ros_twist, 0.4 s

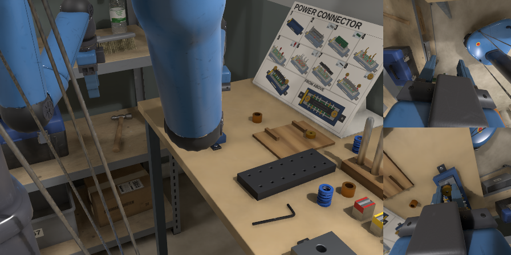R 453 61 81, 0 0 -100, -80 60 0, 23. L 324 383 105, 9 6 -99, -56 -82 -10, 54. Base. Camera -201 -511 545, 62 60 -50, 69 -72 -2

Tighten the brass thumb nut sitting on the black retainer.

right_twist: {linear: {x: 0.000, y: 0.000, z: 0.000}, angular: {x: 0.00, y: 0.00, z: 0.00}}
right_gripper: {position: 0.038}
left_twist: {linear: {x: 0.000, y: 0.000, z: 0.000}, angular: {x: 0.00, y: 0.00, z: 0.00}}
left_gripper: {position: 0.054}
cmd_vel: {linear: {x: 0.000, y: 0.000}, angular: {z: 0.000}}
